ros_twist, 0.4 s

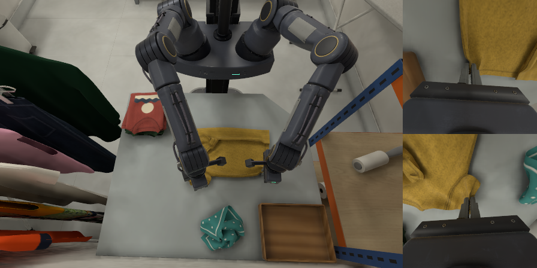R 655 -101 43, 3 0 -100, 94 35 3, 3. L 616 163 17, -4 1 -100, -100 6 4, 5. Base. Camera 829 -65 817, -42 -3 -91, -3 100 -2

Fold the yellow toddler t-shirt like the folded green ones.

right_twist: {linear: {x: -0.064, y: 0.007, z: 0.067}, angular: {x: -0.01, y: -0.16, z: -0.37}}
right_gripper: {position: 0.000}
left_twist: {linear: {x: -0.025, y: 0.002, z: 0.030}, angular: {x: -0.01, y: -0.19, z: 0.00}}
left_gripper: {position: 0.007}
cmd_vel: {linear: {x: 0.000, y: 0.000}, angular: {z: 0.000}}
